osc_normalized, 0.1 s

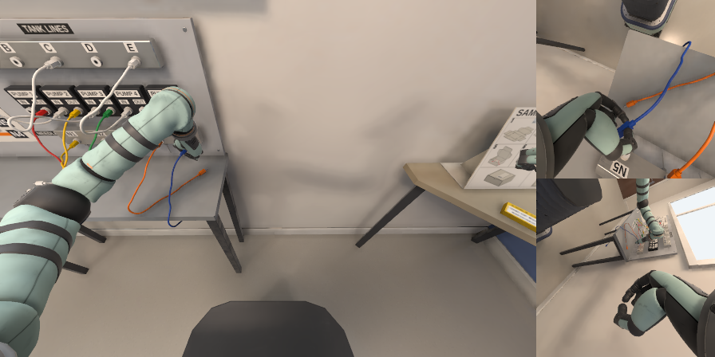R 345 -440 1149, 45 -12 -88, 26 97 0, 0, tips 15 31 91, 16 48 92, 6 37 63. L 563 267 990, 41 70 -58, -1 64 77, 3, tips 12 -27 90, 16 -49 92, 6 -38 53. Base. Head 0 43. Camera 138 -1 1368, 64 0 -77, 0 -100 0

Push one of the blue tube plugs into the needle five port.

[0.000, 0.002, 0.001, 0.000, 0.000, 0.000, 1.00, 0.000, 0.000, 0.000, 0.000, 0.000, 0.000, 0.000, 0.000, 0.000, 0.070, 0.029, -0.057, 0.000, 0.000, 0.000, 1.00, 0.000, 0.000, 0.000, 0.000, 0.000, 0.000, 0.000, 0.000, 0.000, 0.000, 0.000, 0.000, 0.000, 0.000]
